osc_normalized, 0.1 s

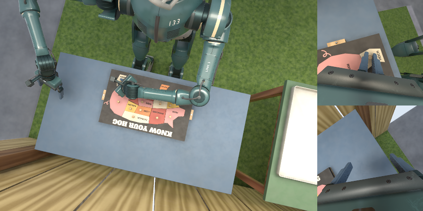R 461 -460 150, 47 -18 -87, -34 -94 1, 110. L 330 -157 55, -27 -48 -84, -87 49 0, 12. Base. Camera 500 84 1245, -8 -1 -100, -23 97 1

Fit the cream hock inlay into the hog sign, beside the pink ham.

[0.000, 0.000, 0.000, 0.000, 0.000, 0.000, -1.00, 0.000, 0.000, -0.006, 0.000, 0.000, 0.000, 0.88, 0.000, 0.000, 0.000]
